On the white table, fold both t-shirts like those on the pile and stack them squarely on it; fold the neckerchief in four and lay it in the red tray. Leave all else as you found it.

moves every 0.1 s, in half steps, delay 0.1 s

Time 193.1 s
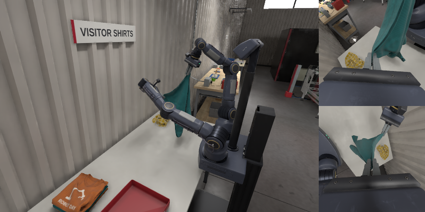C523 R556570567476595520436469571005e636555568 L515622583567560543528533410003e521614500

R493506457485534497500 L464476474505500518500
R491506456485534497500 L466474472505502518500
R492506458485534497500 L470474473508502517500
R492506458485532497500 L470474473508500517500
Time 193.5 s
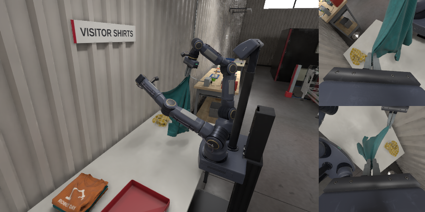C523 R554572558482597514456480587005e630555563 L507617578559566546523541412003e523608499

R491506456485532497500 L467474471507500519500
R493506457483534496500 L470472473507500519500
R493508460484534494500 L472472474508500517500
R492508458483534496500 L471472471508500517500
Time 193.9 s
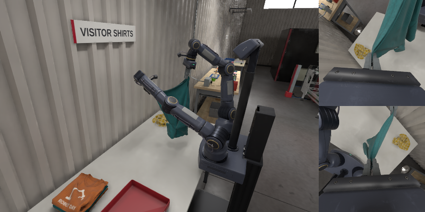C523 R551574549488599506478491597005e624555560 L499611572550571550517548414003e525603497

R491508456485534497500 L472472470507502519500
R493506457485534497500 L475470469507502519500e518478512
R494508458483534496500 L478470471508500517500e515478510
R493508460483534496500 L477470470506500516500e509484494
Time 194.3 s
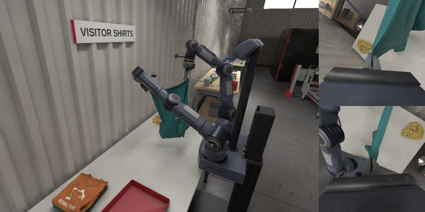C523 R549576540491600498503503600005e621556557 L493605566541574553510554417003e528599498

R492508458485534497500 L477470470507500519500e501482484
R490508457485534497500 L478468468507500519500e500482478
R492510458485534497500 L479470467507500519500e500484478
R492510458483534496500 L481468468508502517500e501482477
